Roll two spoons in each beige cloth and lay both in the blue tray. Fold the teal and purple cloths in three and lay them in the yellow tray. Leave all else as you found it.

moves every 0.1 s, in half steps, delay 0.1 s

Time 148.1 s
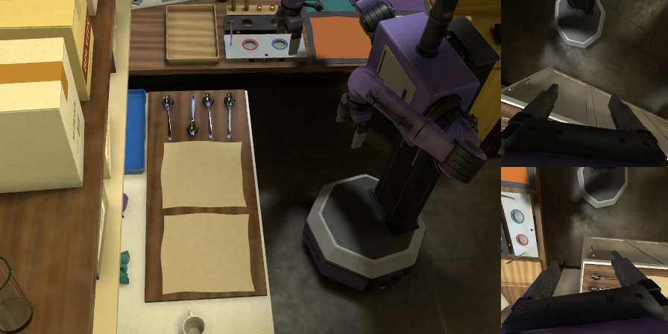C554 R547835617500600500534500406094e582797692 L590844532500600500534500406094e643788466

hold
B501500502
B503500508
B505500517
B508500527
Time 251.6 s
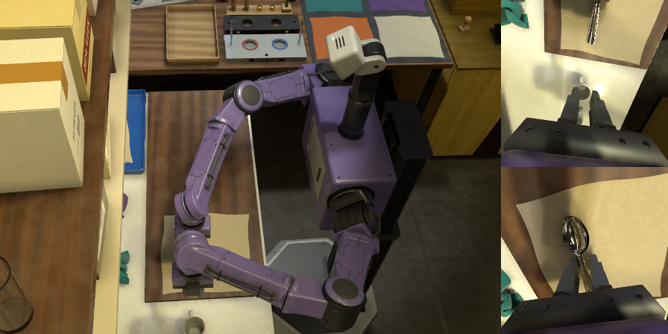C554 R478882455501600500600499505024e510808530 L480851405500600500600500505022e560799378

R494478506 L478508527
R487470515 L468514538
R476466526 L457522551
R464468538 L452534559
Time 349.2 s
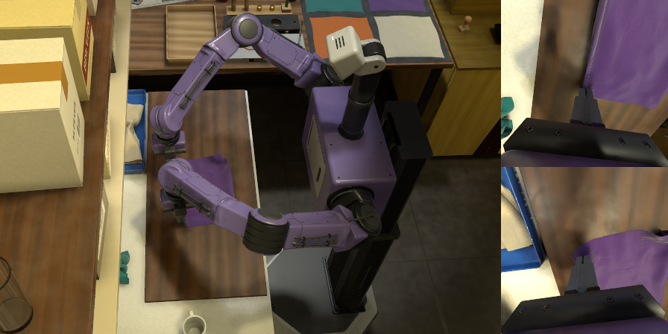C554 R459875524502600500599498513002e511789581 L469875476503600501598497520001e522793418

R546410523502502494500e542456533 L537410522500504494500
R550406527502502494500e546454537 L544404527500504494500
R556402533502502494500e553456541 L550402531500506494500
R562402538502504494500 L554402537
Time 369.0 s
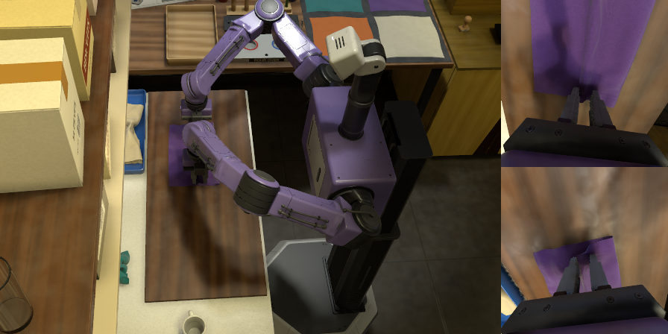C554 R476883561500600500600500506022e531812623 L480883513500600500600500507022e517796445

hold
R498490500 L498490498
R494478500 L494478498
R486468503 L486468499
R478466503 L478466499
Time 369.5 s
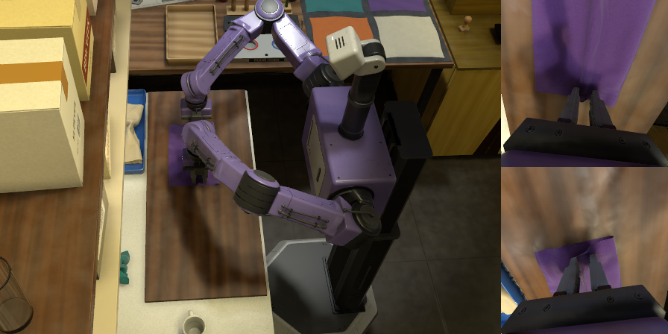C554 R475881562500600500600500506022e531811623 L479881513500600500600500507022e517795445

R468468506500498500500 L470470498
R458474507 L460474496
R452482507 L454482495
R446490509 L448490495
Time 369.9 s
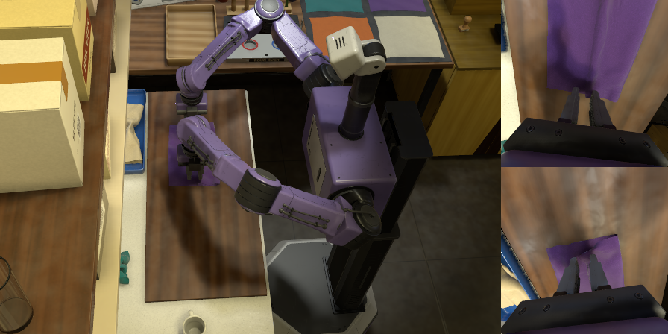C554 R471877562500600500600500506022e529809621 L475877513500600500600500507022e517795446

R446500509 L448500495
R448508509 L448508497
R452516507 L452516497
R458522507500498500500 L458522497
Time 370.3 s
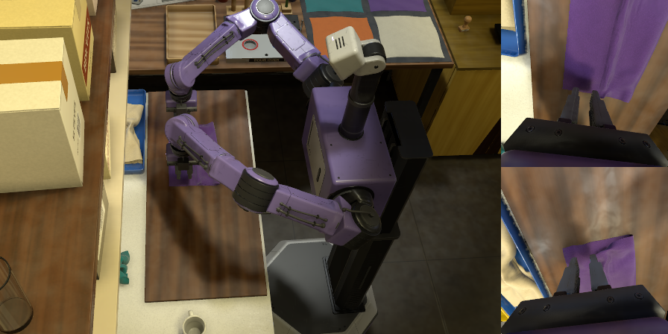C554 R462877564500600500600500507022e525808617 L467877512500600500600500507022e516799449

R464526504 L466526496
R474526502e483514489 L476526497
R484520501e490514495 L484520499
R492512500
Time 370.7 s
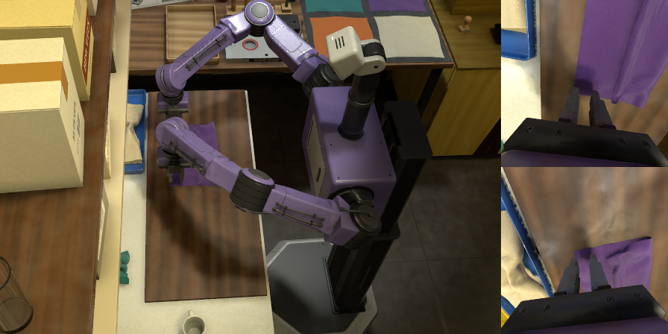C554 R457880564501600500600499507022e522810615 L461881512500600500600500507022e514803451

L498504500
hold
hold
hold
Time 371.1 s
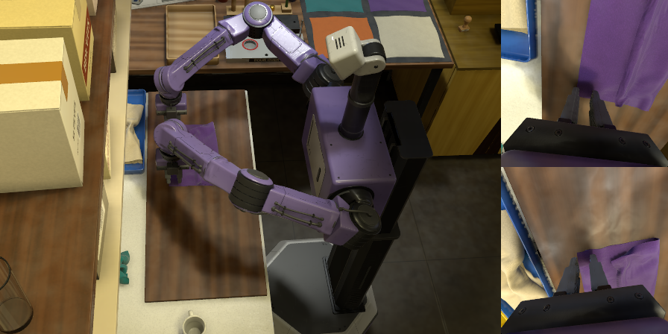C554 R456882565500600500600500508022e521811615 L461882512500600500600500507022e514803451

R500504500 L500504500
R502510500 L500510500
R504516500 L500518500
R504522500 L500522500
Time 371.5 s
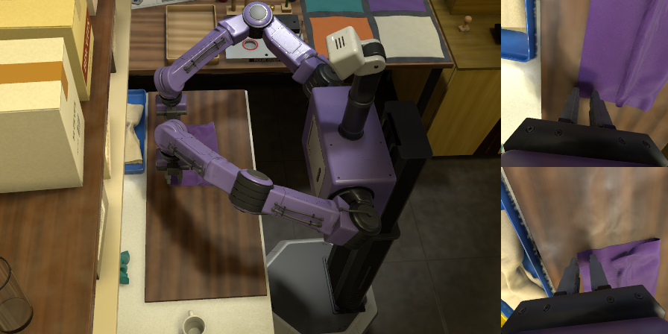C554 R457883565500600500600500508022e521811615 L461883512500600500600500507022e514804451

R504522500 L498522500
R504520500500500500497 L500518500500500500497
R504512500 L502512500
R506506500500500500496 L504506500500500500496
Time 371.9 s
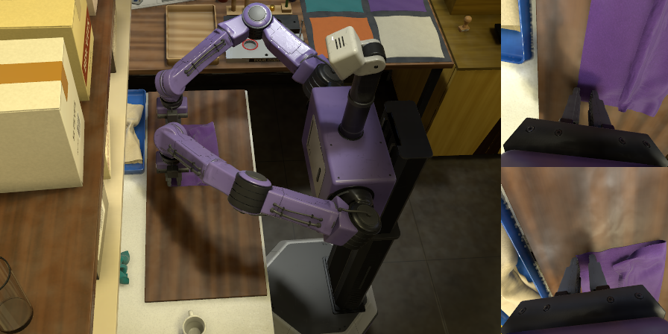C554 R457885565500600500600500508019e521812615 L460885512500600500600500507019e513805451

R506506500500500500500 L506506500
R506506502500500500496 L504506500500500500497
R506506502 L506506500
R506506502500500500497 L506506500500500500497
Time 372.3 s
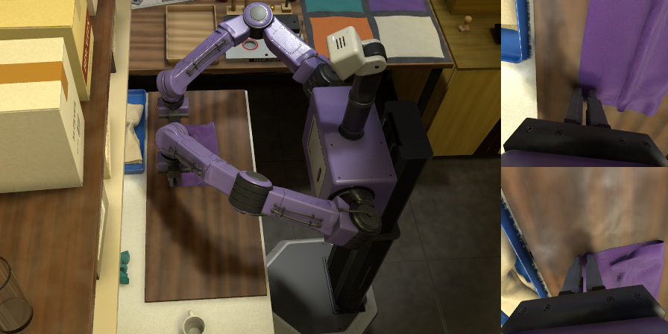C554 R458885564500600500600500508012e522812616 L461885512499600500600500507012e513805451

R506506502
R506506502500500498497 L506506502500500498497
R506506502 L506506502
R506506502 L506506502500500498504
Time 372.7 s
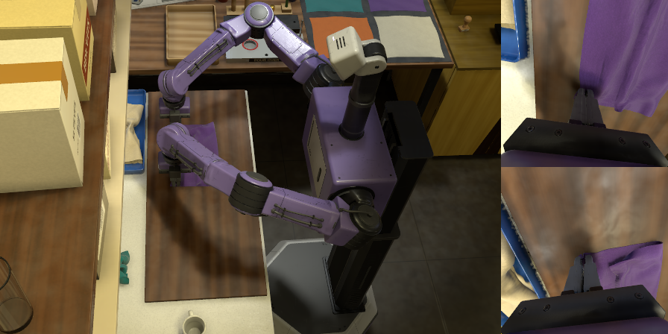C554 R459885565500600500600500508007e522812616 L462885512500600500600500507003e513805450

hold
hold
hold
R502506500 L502506500500500500497
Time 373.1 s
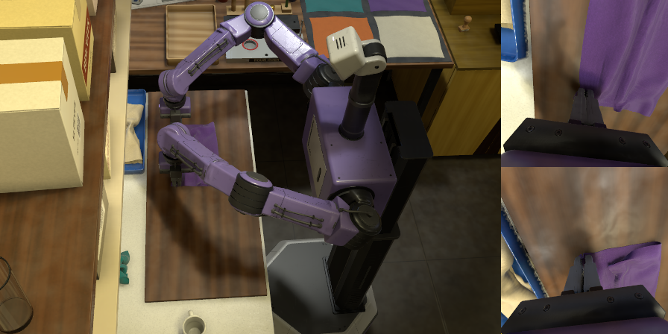C554 R459885565500600500600500508007e522812616 L463885512500600500600500507004e514805450

hold
hold
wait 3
L502498500
L502492500500500498510
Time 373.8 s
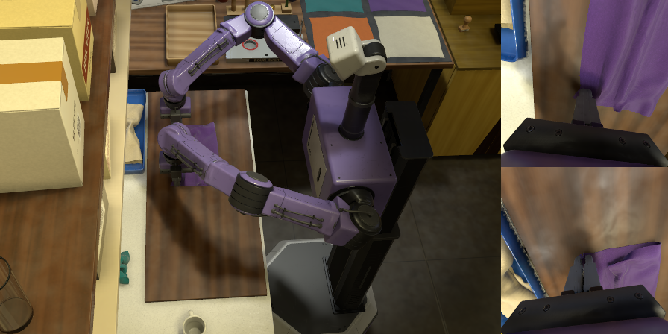C554 R459885565500600500600500508007e523812616 L463885512499600500600501507000e514804450

L502488502
L500488502500500500521
L500490502
L500492502500500500510
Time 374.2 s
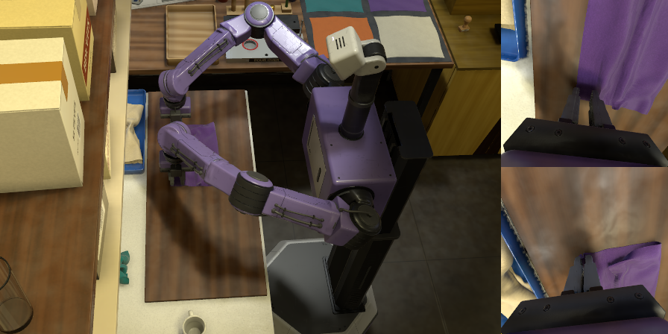C554 R459885565500600500600500508007e523812616 L463884512500600500600500507021e514803450

L500492500
L500494500
L500496500
hold
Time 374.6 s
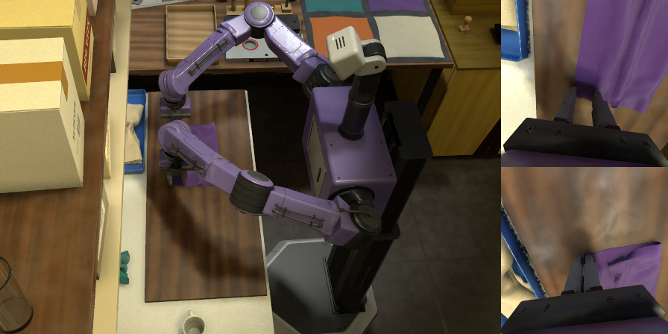C554 R459885565500600500600500508007e523812616 L463883512500600500600500507031e514803450

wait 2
L498506502
L498514504
L496520504
L496522504
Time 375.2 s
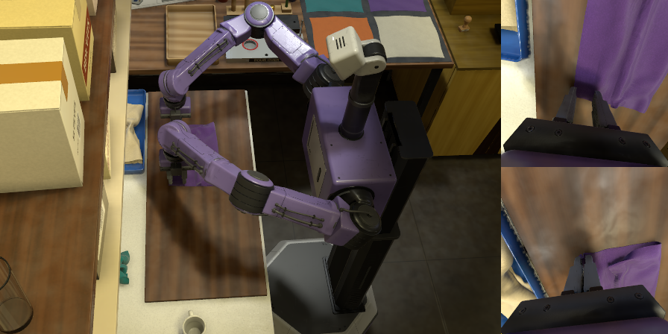C554 R459885565500600500600500508007e523812616 L463883512500600500600500507031e514804450

L496516502
hold
L498506502
L498506502500500500496
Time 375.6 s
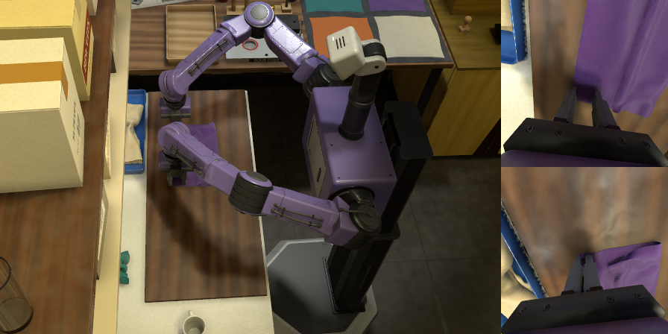C554 R459885565500600500600500508007e522812616 L463885513500600500600500507031e514805451

hold
hold
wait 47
L500506500500500500496
hold
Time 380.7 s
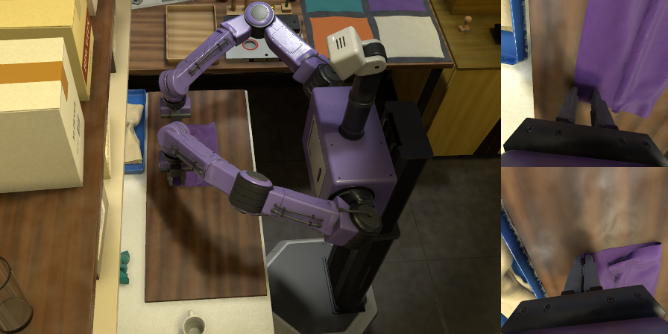C554 R459885565500600500600500508007e522812616 L463885513500600500600500507027e514805451

L500506500500500500496
hold
L500506500500500500496
Le500496506
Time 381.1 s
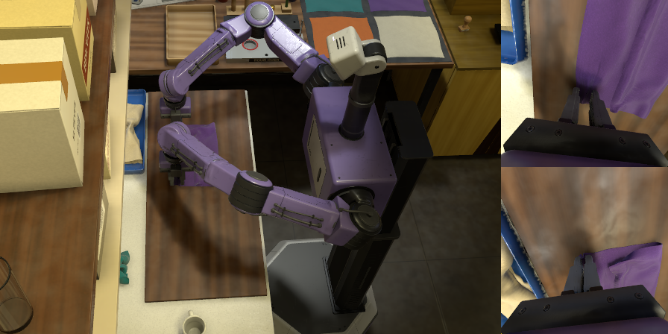C554 R459885565500600500600500508007e523812616 L463885513500600500600500508017e514805451

L500506502500500500496
L502506502
hold
hold
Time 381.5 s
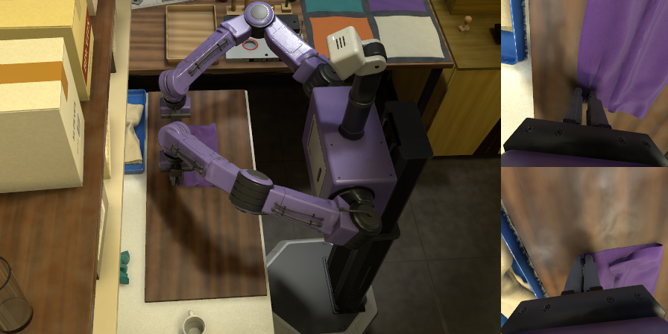C554 R459885565500600500600500508007e522812616 L463885513500600500600500508014e514804452

hold
L500506500500500498496
hold
L500506500
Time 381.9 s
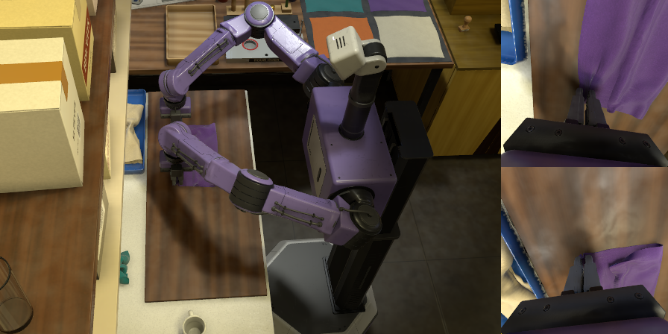C554 R459885565500600500600500508007e522812616 L463885513500600500600500508009e514804452

hold
hold
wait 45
L500506500500500500497
hold
